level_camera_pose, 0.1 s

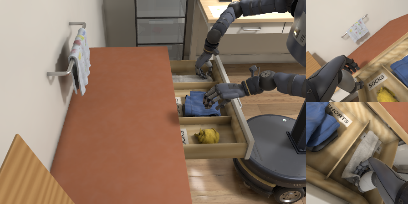R 300 894 1329, 43 90 1, -90 43 -2, 10, tips 16 40 121, 21 64 124, 4 67 124, -13 66 122, -28 68 109. L 234 728 875, -42 91 2, 90 42 -5, 36, tips 15 -22 124, 21 -72 125, 4 -72 125, -12 -72 122, -28 -74 109. Base. Camera 1550, 0 63 77, 100 0 0
R575723582543590501410543498010t500500500i500500500m500500500r500500500l500500500 L559682469458591502590542495036t500500500i500500500m500500500r500500500l500500500 B500500500

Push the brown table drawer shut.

R575723582548588501412548498016t499494503i500501501m500500501r500497500l500498500 Lm499500500
